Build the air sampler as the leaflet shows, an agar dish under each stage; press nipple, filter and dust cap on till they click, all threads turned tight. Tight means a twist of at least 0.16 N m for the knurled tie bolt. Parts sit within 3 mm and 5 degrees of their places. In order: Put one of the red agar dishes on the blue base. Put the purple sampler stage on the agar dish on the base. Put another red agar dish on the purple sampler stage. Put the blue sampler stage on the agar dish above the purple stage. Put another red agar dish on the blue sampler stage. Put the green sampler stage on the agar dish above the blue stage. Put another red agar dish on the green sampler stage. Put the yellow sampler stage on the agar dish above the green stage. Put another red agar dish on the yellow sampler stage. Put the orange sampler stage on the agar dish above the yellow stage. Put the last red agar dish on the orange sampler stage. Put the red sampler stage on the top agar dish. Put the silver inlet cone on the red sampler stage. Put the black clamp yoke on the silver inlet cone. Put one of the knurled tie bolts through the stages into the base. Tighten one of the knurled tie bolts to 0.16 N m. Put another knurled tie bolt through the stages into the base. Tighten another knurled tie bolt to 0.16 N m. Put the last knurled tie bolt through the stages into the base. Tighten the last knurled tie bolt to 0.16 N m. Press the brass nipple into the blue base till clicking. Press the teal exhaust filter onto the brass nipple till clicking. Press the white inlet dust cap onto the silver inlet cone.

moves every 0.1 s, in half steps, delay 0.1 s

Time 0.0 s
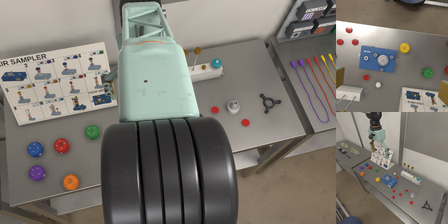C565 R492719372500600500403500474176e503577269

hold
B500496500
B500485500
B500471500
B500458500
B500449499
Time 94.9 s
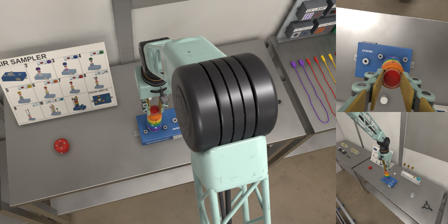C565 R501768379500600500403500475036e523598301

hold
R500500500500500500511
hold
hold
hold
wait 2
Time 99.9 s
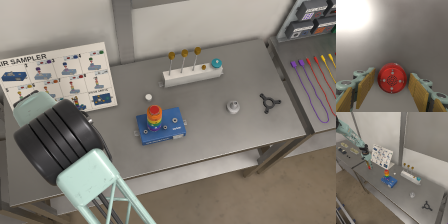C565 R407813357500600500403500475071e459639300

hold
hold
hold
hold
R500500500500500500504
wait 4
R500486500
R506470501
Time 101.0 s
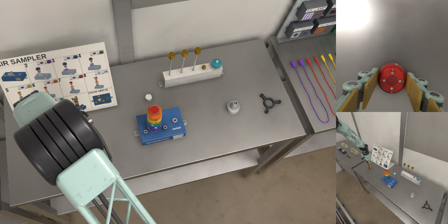C565 R407812357500600500403500475057e459638299

R530454507500494500500
R557446512500488500500
R578444519498484500500
R587442521498482498500
R591446521497482496500
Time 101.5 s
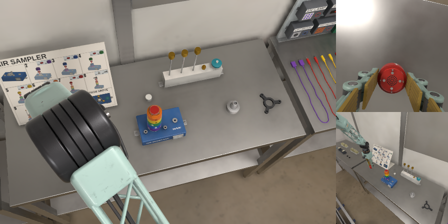C565 R423798361498600501407499464057e471624299

R591446519497482496500
R589444521499480496500
R591444522499480496500
R591444521499482496500
R591446521497482496500
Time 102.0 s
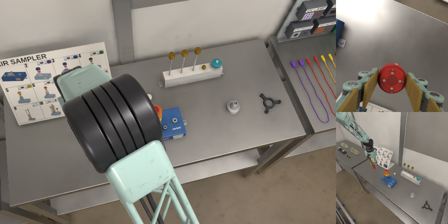C565 R447783366499600501415499448057e489611299

R589446521497482496500
R589446523499480496500
R589444523500480498500
R591444521499482496500
R591446521499482496500
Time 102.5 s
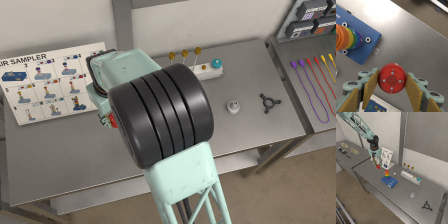C565 R471769372499600501425499434057e506600297

R591446521499482496500
R591444522498482498500
R589446521498482498500
R583454520499482496500
R572466518499484496500
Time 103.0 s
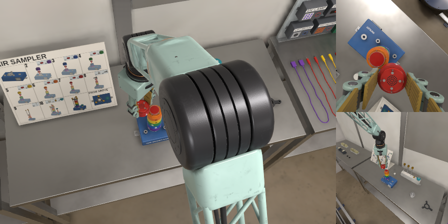C565 R494755377498600500437499422057e522591293

R551496513499490496500
R530528509500494498500
R511540504
R504530501
R500514500
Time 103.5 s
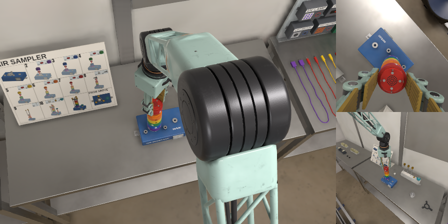C565 R502759379500600499442499419057e525594297

hold
hold
hold
R500512500
R500526500
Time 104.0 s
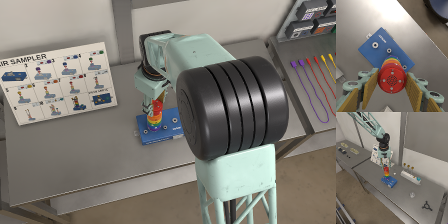C565 R502761379500600500442500419057e525594298

R500530502
R500524500
R500516500
R500514500
hold
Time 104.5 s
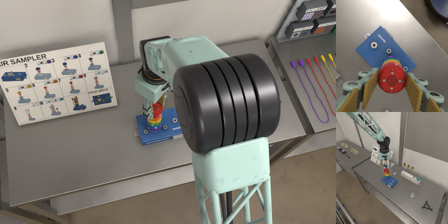C565 R502767379500600500442500419057e524597301

hold
hold
hold
R500500500500500500512
hold
hold
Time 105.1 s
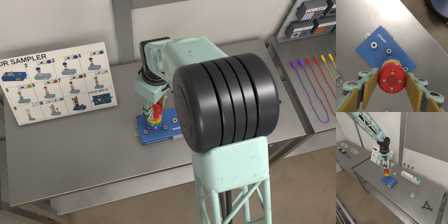C565 R502767379500600500442500419063e524597301

hold
hold
hold
R500486500
R500466500
R502438500
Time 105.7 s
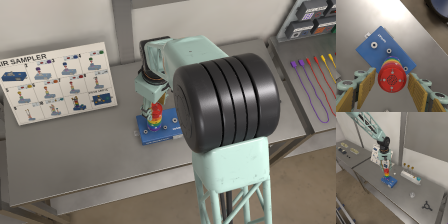C565 R502764379500600500442500419069e524596299

R504422499
R521434504500504498500
R541462513500510498500
R567504523498516500500
R584530528498520500500
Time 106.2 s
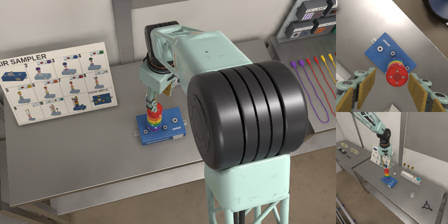C565 R510752382500600501437501423069e530590294

R592544528498520500500
R594544528500520500500
R594542528502522498500
R594544528502522498500
R593544530502520498500
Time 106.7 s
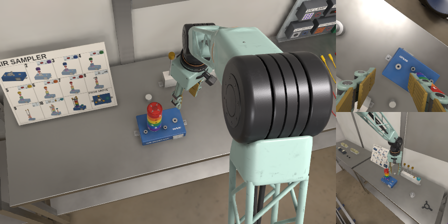C565 R535763389499600499423499437069e543598305

R594542528502520498500
R594542528502522498500
R594544528504522497500
R595544530504522497500
R592542526502520498500
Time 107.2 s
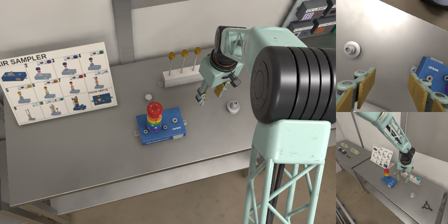C565 R560775397499600499412498453069e558607314

R592544528502520498500
R594546528501520496500
R592544528503522495500
R586548527504520497500
R564558519504514497500
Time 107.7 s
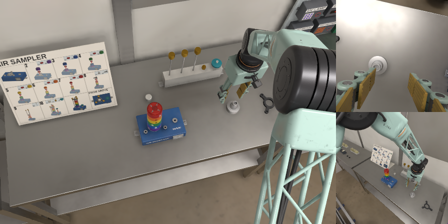C565 R584787405499600499404498471069e573620322

R541566513504508497500
R515556505
R504534501
R498514498
R498504500502500498500
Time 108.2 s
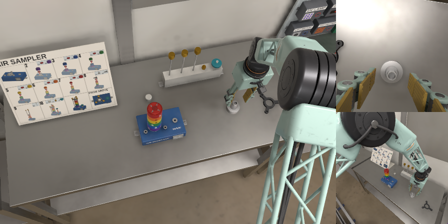C565 R589799407499600500403499474069e577628327

hold
hold
R500510500
R500520500
R500530500
